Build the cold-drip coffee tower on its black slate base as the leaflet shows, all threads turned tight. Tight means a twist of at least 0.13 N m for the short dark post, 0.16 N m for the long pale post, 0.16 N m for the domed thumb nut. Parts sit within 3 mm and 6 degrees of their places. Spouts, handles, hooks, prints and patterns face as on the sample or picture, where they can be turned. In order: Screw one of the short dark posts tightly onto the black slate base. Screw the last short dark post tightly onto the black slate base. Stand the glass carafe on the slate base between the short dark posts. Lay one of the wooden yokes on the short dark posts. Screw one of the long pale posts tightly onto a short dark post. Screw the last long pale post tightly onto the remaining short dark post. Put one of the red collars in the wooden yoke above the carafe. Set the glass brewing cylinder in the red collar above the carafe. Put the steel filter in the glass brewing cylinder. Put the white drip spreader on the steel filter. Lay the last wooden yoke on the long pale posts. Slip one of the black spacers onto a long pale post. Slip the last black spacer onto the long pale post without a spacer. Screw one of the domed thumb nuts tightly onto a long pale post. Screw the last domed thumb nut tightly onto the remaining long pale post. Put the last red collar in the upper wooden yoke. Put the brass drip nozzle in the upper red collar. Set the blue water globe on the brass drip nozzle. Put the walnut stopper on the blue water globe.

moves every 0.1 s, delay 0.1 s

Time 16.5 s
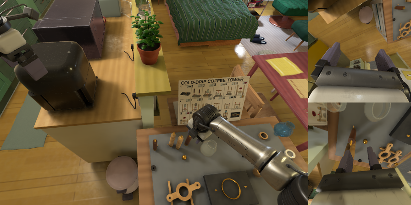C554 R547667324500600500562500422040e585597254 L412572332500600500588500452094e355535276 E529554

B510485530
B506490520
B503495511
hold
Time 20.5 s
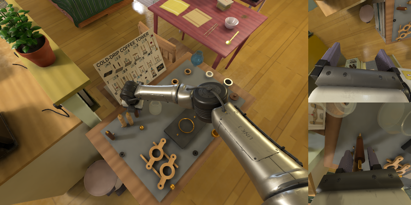C563 R477682334500600500599500485040e546601305 L371565245500600500597500526094e370529164 E485563

R500506500
hold
hold
R500499500500500500475
hold
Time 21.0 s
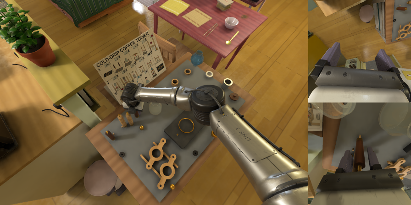C563 R477684333500600500599500485040e544603303 L371565245500600500597500526094e370529164 E485563

R500500500
hold
hold
hold
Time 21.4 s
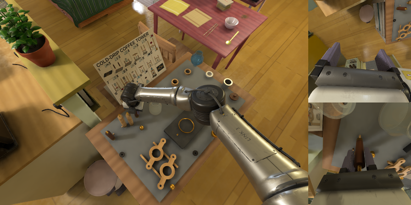C563 R477684334500600500599500485023e544603303 L371565245500600500597500526094e370529164 E485563

hold
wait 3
R500494500
R501487500
R503476499500499500500
